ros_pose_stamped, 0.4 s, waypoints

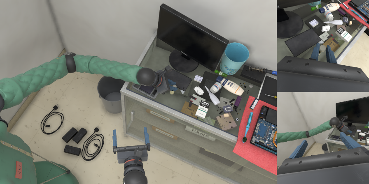R 612 -60 1067, 23 95 -19, 97 -24 -1, 110. L 929 177 849, 73 -11 -68, -16 -99 0, 22. Camera 493 -435 2156, 17 43 -88, 94 -33 2
right_pose: {position: {x: 0.6117, y: -0.0605, z: 1.0671}, orientation: {x: -0.608, y: -0.475, z: -0.498, w: 0.396}}
right_gripper: {position: 0.1100}
left_pose: {position: {x: 0.9288, y: 0.1773, z: 0.8486}, orientation: {x: 0.912, y: -0.071, z: 0.402, w: 0.031}}
left_gripper: {position: 0.0223}

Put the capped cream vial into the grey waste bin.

right_pose: {position: {x: 0.6123, y: -0.0600, z: 1.0668}, orientation: {x: -0.608, y: -0.475, z: -0.497, w: 0.396}}
left_pose: {position: {x: 0.9271, y: 0.1870, z: 0.8337}, orientation: {x: 0.913, y: -0.067, z: 0.402, w: 0.030}}
left_gripper: {position: 0.0166}
